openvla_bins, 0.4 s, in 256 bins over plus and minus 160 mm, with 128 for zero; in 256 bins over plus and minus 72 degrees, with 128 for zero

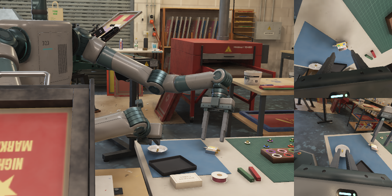R 27 169 1303, 26 38 89, 96 0 -29, 21. L 265 161 1359, -20 95 -25, 86 5 -50, 66. Camera 502, 2 -98 -21

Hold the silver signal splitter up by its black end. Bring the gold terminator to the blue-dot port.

132 133 136 128 127 132 43 128 133 127 129 125 132 131
